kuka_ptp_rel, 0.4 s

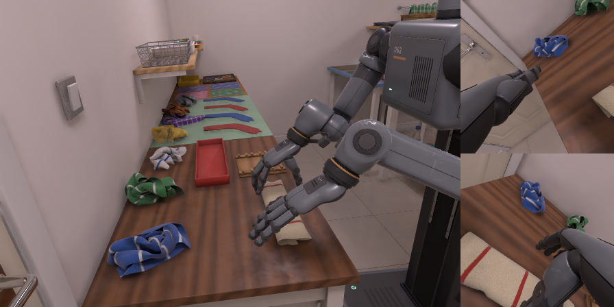R joints 26 11 -55 108 -5 -94 61, 493 53 885, -1 0 -100, 100 2 -1, 96, tips 18 -13 122, 29 106 123, 6 107 124, -18 107 121. L joints -5 47 -8 132 28 -79 35, 490 301 922, -2 0 -100, -100 -2 2, 30, tips 63 -100 76, 33 -141 98, 6 -152 102, -22 -144 97. Torso joints 663. Base. Camera 632 783 1325, -1 -91 -41, -100 5 -8

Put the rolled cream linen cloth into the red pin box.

L: GRIP(96.0)
L: SET_thumb({thumb_x -52.2, thumb_y 99.2, thumb_z 39.1})
L: SET_index({index_x -3.9, index_y 28.8, index_z 19.6})
L: SET_middle({middle_x 0.0, middle_y 40.4, middle_z 18.5})
L: SET_ring({ring_x 3.2, ring_y 30.4, ring_z 20.5})
